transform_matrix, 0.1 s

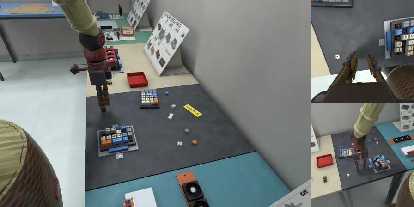R 389 282 58, 0 -2 -100, -21 -98 2, 31. Camera 349 -346 552, 31 72 -62, 93 -37 5
matrix: 0.977 -0.212 0.004 0.389 -0.212 -0.977 -0.016 0.282 0.007 0.015 -1.000 0.058; gripper: 0.031

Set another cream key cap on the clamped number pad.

matrix: 0.967 -0.255 0.007 0.400 -0.255 -0.967 0.001 0.345 0.006 -0.003 -1.000 0.046
